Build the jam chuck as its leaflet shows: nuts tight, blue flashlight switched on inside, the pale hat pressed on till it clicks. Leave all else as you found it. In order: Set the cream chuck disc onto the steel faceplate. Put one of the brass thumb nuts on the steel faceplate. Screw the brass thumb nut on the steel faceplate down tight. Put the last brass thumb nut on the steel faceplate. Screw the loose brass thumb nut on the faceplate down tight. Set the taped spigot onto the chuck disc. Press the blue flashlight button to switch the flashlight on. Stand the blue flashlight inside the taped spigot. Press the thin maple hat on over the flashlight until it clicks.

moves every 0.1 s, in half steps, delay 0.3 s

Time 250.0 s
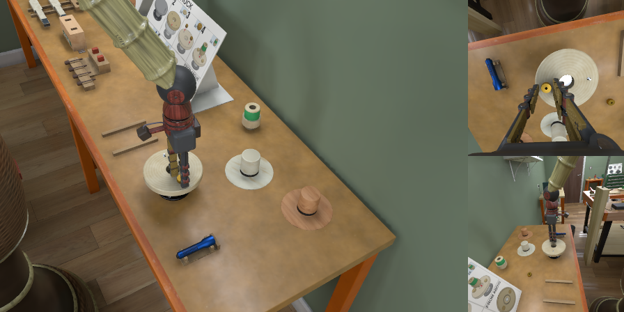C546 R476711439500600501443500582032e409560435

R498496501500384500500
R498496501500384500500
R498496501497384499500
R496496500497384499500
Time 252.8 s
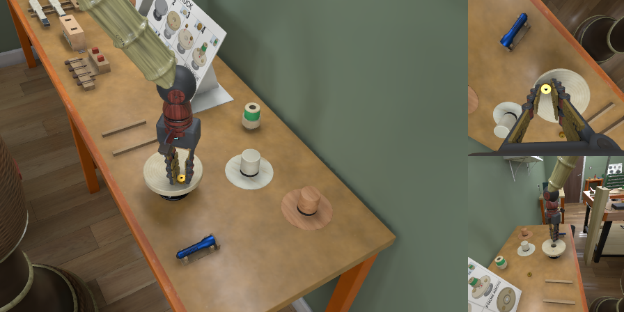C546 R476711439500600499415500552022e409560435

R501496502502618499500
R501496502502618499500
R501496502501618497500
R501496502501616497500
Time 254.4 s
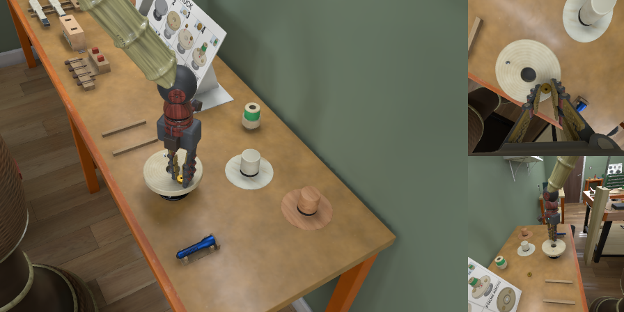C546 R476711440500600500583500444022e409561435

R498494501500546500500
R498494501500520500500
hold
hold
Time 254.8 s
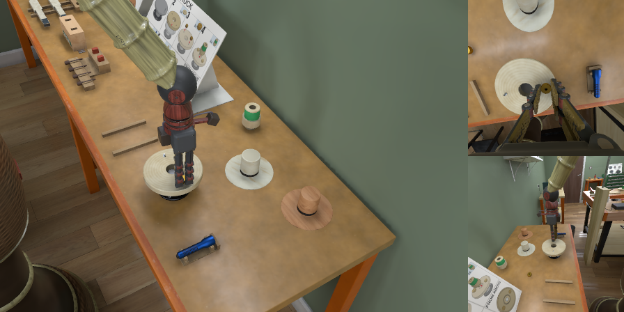C546 R476711440500600500531500405022e409561435

hold
R496498500
hold
hold
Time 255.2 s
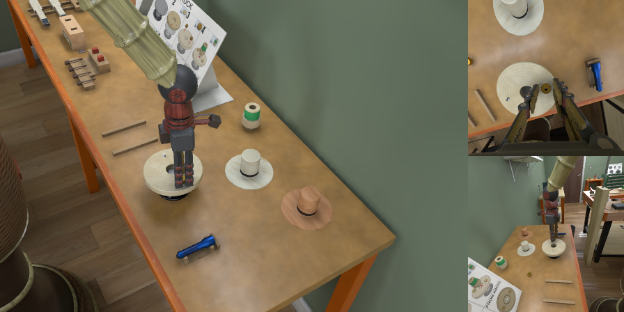C546 R476711440500600500526500403032e409561435

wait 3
R496496501
hold
hold
Re510498503
hold
R496496500500492500500
R496496500500454500500
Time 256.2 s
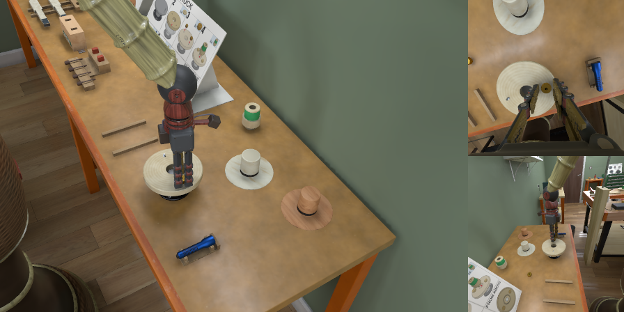C546 R476711440500600500526500403032e409560435

R496496500499412498500
R498496501499388498500
R498496501498384501500
R498496501498384501500
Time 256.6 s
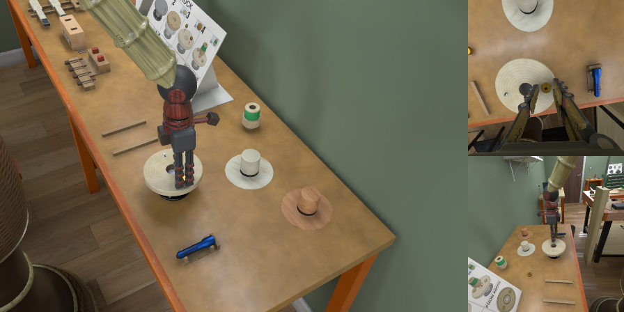C546 R476711439500600500554500416032e409560435

R496498501498384501500
R496498500500384500500
R496496500500384500500
R497496499499384498500
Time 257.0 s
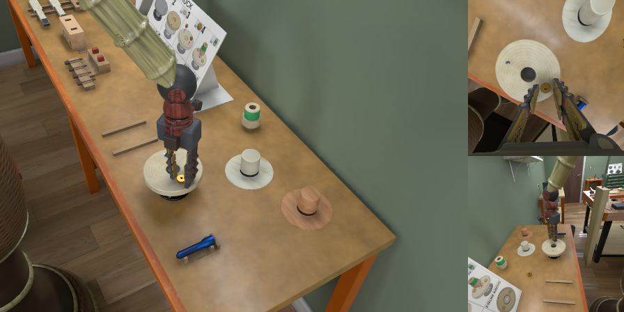C546 R476711440500600499598500482032e409560435

R498496501497384499500
R496496501498382501500
R498496501498382501500
R498498501500384500500
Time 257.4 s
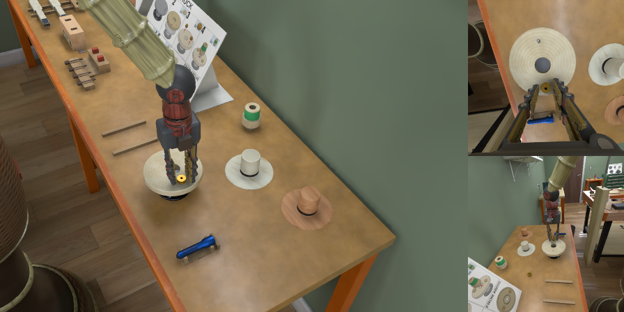C546 R476711439501600499580500560032e408560435

R498498501500384500500
R496496500498384501500
R496496500497384499500
R496496501499384498500
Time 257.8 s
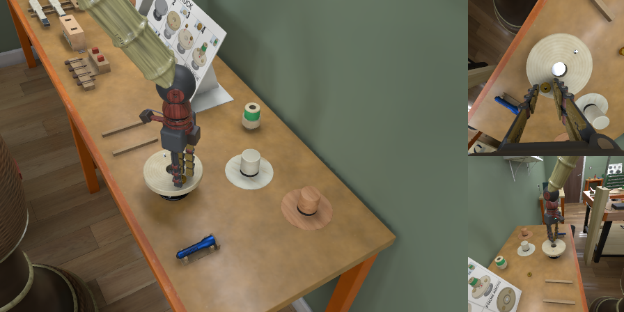C546 R476711440501600500510500599032e409560435

R498496501500384500500
R498496501498384501500
R498496501497382499500
R498496501499382498500
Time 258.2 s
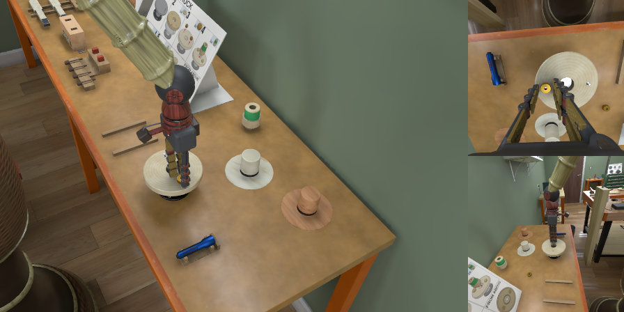C546 R476711440501600500434500576032e408560435

R498496501500384500500
R496496500498384501500
R496496501497384499500
R498496501499384498500
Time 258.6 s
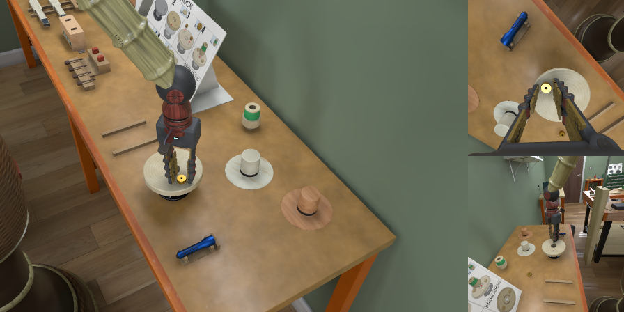C546 R476711440500600501400500503032e408560434

R498496501500384500500
R497496499498384501500
R498496501497390499480
R496496501499420498500
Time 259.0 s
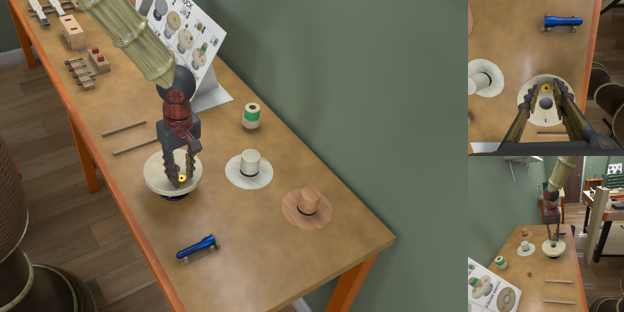C546 R476711440500600501430500429032e409560435

R496496501500454500500
R497496499500480500500
hold
hold
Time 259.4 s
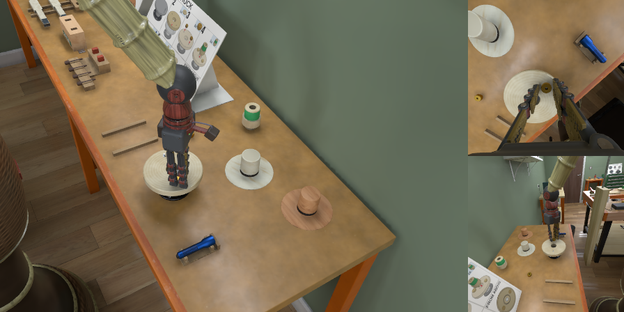C546 R476711440500600500480500402032e408560435

hold
hold
hold
R496496500500546500500
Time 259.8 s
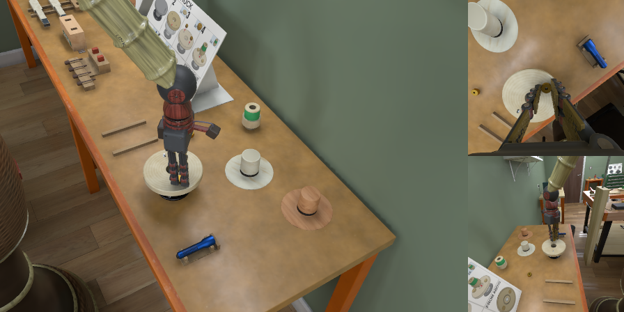C546 R476711440500600500484500401023e408560435

R496496501500592500500
R496496501502616499500
R496496501502616499500
R496496501502616499500
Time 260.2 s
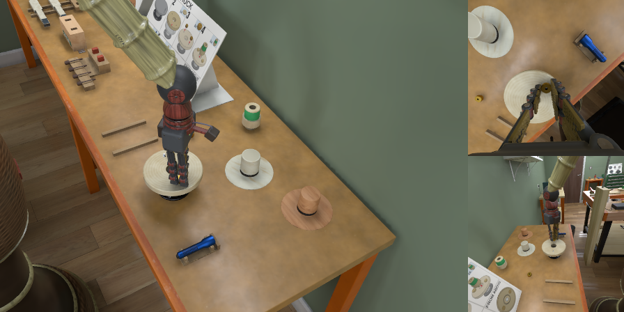C546 R476711440500600500455500411022e408560435

R496496501502616499500
R496496501502616499500
R496496501502616499500
R496496501502618499500
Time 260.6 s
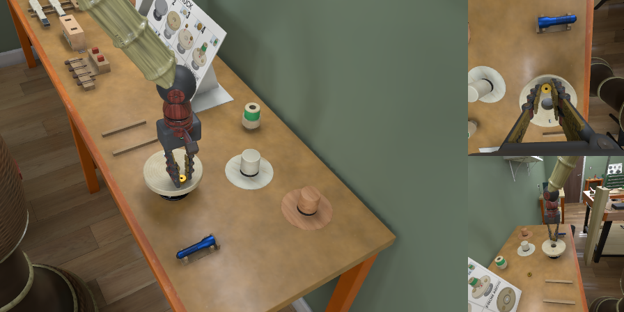C546 R476711439500600500404500472022e408560435

R496496501502618499500
R496496501502616499500
R497496503504616499500
R497496503504616499500
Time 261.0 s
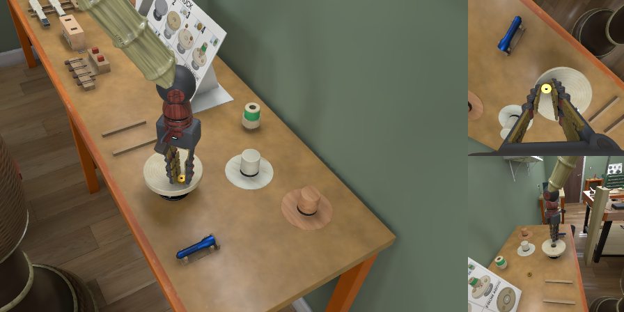C546 R476711439500600499415501552022e408560435

R497496503502616499500
R499496503502616499500
R499496503502618499500
R499496503504618499500
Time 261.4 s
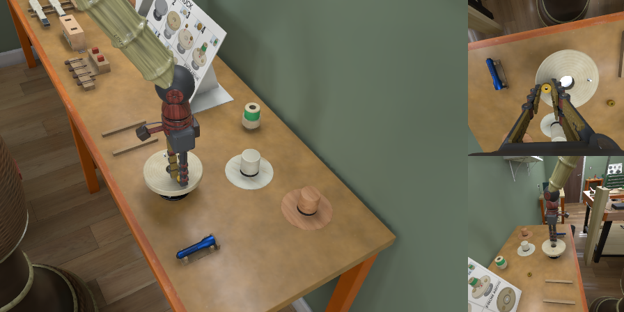C546 R476711439501600499489501599022e408560435

R499496503504616499500
R499496503504616499500
R499496503502616499500
R499496503501616497500
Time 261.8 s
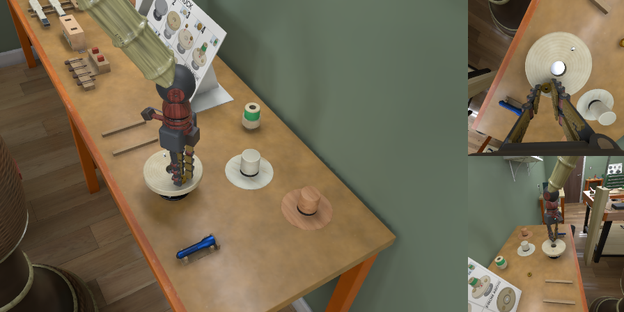C546 R476711439500600499558501582022e408561435

R499496503501616497500
R498496501501616497500
R498496501503618497500
R498496501503618497500
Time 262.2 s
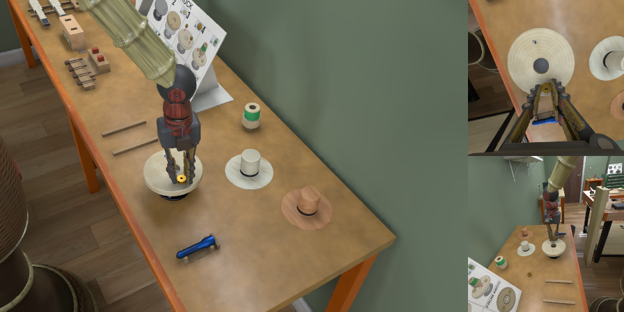C546 R476711440500600499599501514022e408561435

R498496501501616497500
R498496501500616500500
R498496501500610500510
R498494501502580499500
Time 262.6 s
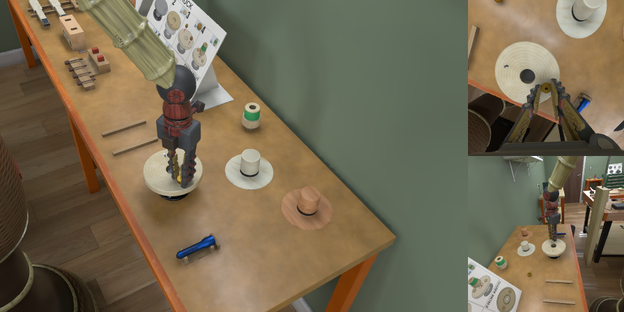C546 R476711440500600500577500436022e408561435

R498494501502546499500
R497494499500520500500
hold
hold
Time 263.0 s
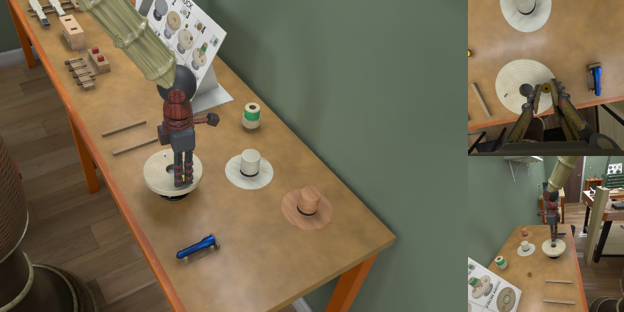C546 R476711440500600500529500404022e408561435

R496498501
hold
hold
hold
